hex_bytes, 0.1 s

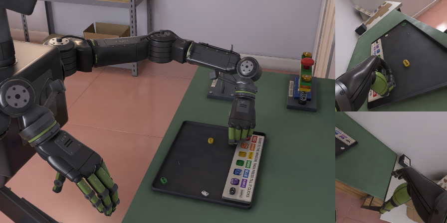R -152 577 657, 0 100 0, 94 0 -33, 96, tips 15 -12 123, 21 106 124, 4 106 125, -13 107 122, -28 104 102. L 193 787 1126, -8 100 -1, 19 2 98, 0, tips 18 -40 106, 19 -53 108, 6 -45 63, -10 -43 56, -22 -41 51. Base. Camera 789, 0 52 86, 100 0 0

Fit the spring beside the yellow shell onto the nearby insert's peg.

800800800800800800000800800800800800800800800800800800800800800800819804802800800800FFF800800800800800800800800800800800800800800800800800800
